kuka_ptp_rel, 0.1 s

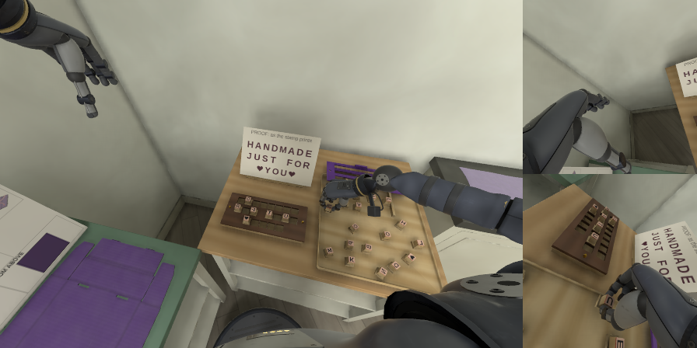R joints 23 73 -50 103 94 -38 -44, 432 -326 47, 0 0 -100, 57 82 0, 5, tips 15 32 123, 16 60 124, 7 43 71, -10 40 63, -21 39 57. L joints 99 46 -62 106 73 -101 53, 537 202 474, 0 0 -100, -100 0 0, 96, tips 15 12 123, 21 -106 124, 4 -106 125, -13 -107 122, -28 -104 102. Torso joints 819. Base. Camera 126 -17 665, 63 -13 -77, -21 -98 0

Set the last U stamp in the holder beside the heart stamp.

R: PTP_REL {A1 2.07, A2 -1.60, A3 0.51, A4 0.30, A5 1.09, A6 -4.69, A7 -3.48}
R: GRIP(0.0)
R: SET_index({index_x 0.1, index_y -1.3, index_z -0.6})
R: SET_middle({middle_x 0.1, middle_y 0.2, middle_z -2.1})
R: SET_ring({ring_x 0.0, ring_y 0.0, ring_z -2.1})
L: PTP_REL {A1 -0.03, A2 -0.07, A3 -0.04, A4 -0.16, A5 -0.05, A6 0.05, A7 -0.09}
